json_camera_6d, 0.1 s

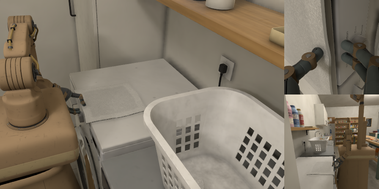R -264 54 1157, 62 49 61, -69 71 15, 22, tips 0 -18 122, 10 19 123, -10 19 123. Camera 679, 3 -84 -54
{"arm": {"position": [-0.264, 0.054, 1.157], "rotation": [0.360, 0.514, -0.779, -0.693, 0.706, 0.146], "gripper": 0.022, "thumb": [0.000, -0.018, 0.122], "index": [0.010, 0.019, 0.123], "middle": [-0.010, 0.019, 0.123]}}

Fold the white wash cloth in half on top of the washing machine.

{"arm": {"position": [-0.264, 0.052, 1.156], "rotation": [0.360, 0.514, -0.778, -0.694, 0.705, 0.145], "gripper": 0.016, "thumb": [0.000, -0.013, 0.122], "index": [0.010, 0.014, 0.123], "middle": [-0.010, 0.015, 0.123]}}
